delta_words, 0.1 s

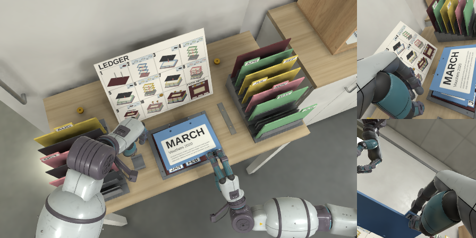R 118 981 255, -38 1 92, 0 -100 1, 0, tips 22 47 154, 32 66 153, 5 67 153. L -139 856 261, 0 100 0, -37 0 -93, 13, tips 21 -41 153, 33 -75 155, 9 -75 154. Base. Camera 1114, -1 93 38, 100 1 0

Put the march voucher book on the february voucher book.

R left 6 up 1 away 23 tipnear 2 tipleft 1t503529488i497483492m501489494 L right 0t500500500i500500500m500500500 B500500500
